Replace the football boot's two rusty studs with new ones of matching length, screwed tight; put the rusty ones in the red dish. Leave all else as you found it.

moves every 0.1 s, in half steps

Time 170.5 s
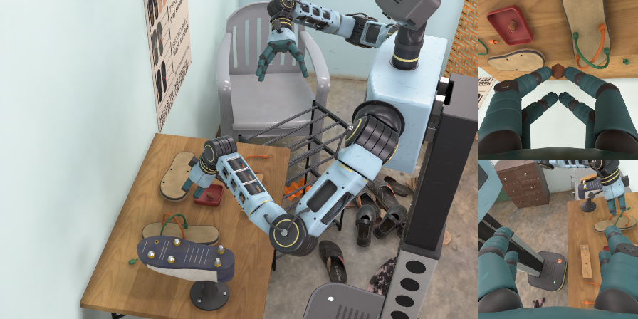C542 R528731603499551414403519512112t519434631i519566631m481566631r481434631e597733666 L464790544462588529460512409014t519514631i519484631m481492628r481508628e530753468

L562568611491562509500
L559562602494556513500
L554552590497550516500
L548542577499542516500
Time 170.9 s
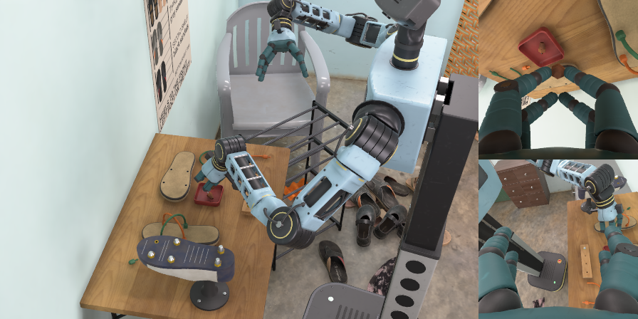C542 R528731603499551414403519512112t519434631i519566631m481566631r481434631e597733666 L475802564468588536429504429014t519514631i519484631m481492628r481508628e529757477

L534526551500528513500
hold
hold
L504500501502502501500
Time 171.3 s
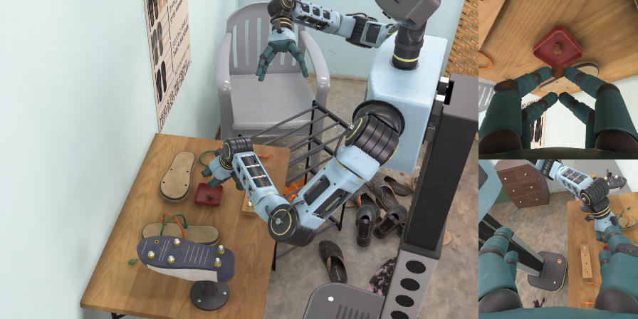C542 R528731603499551414403519512112t519434631i519566631m481566631r481434631e597733666 L479805571468586540421500438014t519514631i519484631m481492628r481508628e530759479

hold
hold
L492516512500508500500
L480534527500518500500
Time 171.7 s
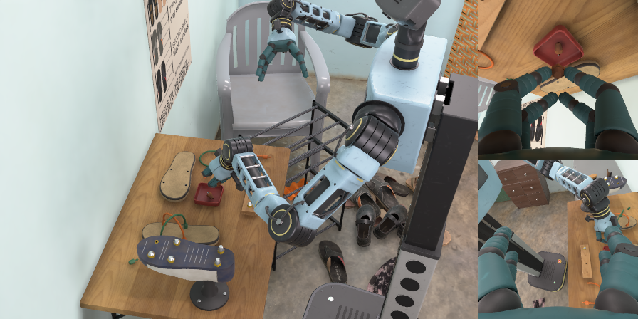C542 R528731603499551414403519512112t519434631i519566631m481566631r481434631e597733666 L479806571469586541421500439014t519514631i519484631m481492628r481508628e530759480

L472552541500526500500i501510496
L467562550500532500500
L467564548500530500500
L471562543501526503500
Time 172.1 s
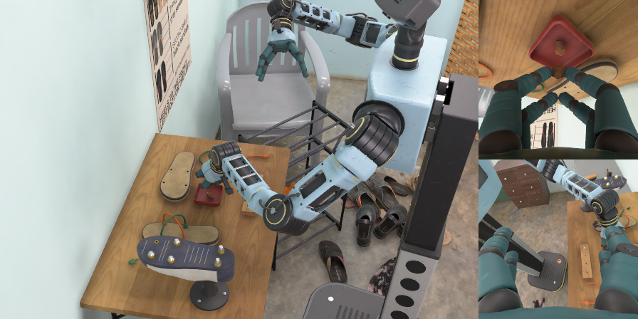C542 R528731603499551414403519513112t519434631i519566631m481566631r481434631e597733666 L474814578475586544413500451014t519514631i519485631m481492628r481508628e527758489

L480558534501520503500
L485552525i501510496
L492542516i501510496
L497534509i501510496
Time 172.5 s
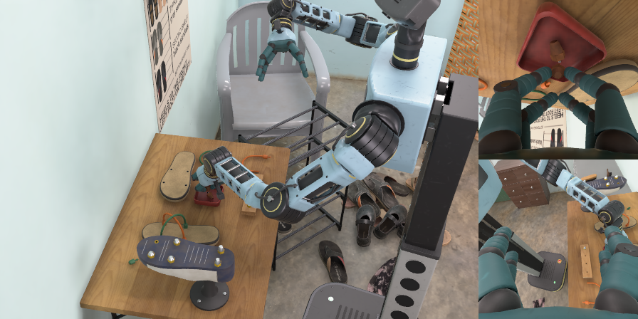C542 R528731603499551414403519512112t519434631i519566631m481566631r481434631e597733666 L471824584480586547408500460014t519514631i519485631m481492628r481508628e526758498

L499522504i501510496
Li501510496
Li502510496
Li502510497
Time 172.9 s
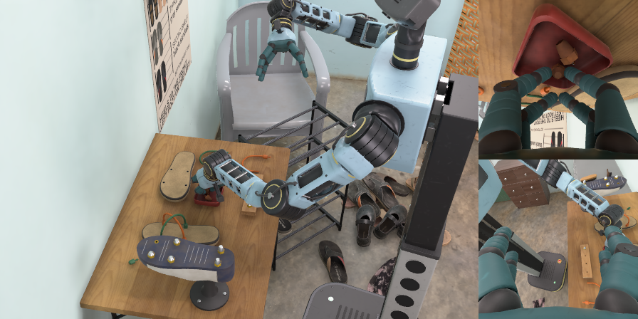C542 R528731603499551414403519512112t519434631i519566631m481566631r481434631e597733666 L470827585479586547408500460014t519514631i519485631m481492628r481508628e526758500

Li502510497
Li502510497
Li502510496
Li502510496
